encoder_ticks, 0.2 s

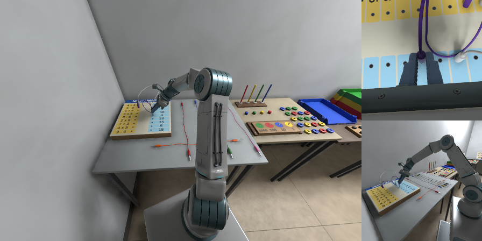R joints 31 37 29 89 31 53 -97, 656 33 93, 22 63 -74, 94 -33 0, 12. Torso joints 370. Base. Head -23 43. Camera 0 117 587, 67 -29 -68, -39 -92 0
2399,2464,2380,3061,2396,2650,949,12,370,0,0,2048,1784,2537

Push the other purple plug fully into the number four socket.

2399,2468,2380,3064,2397,2643,945,0,370,0,0,2048,1784,2537
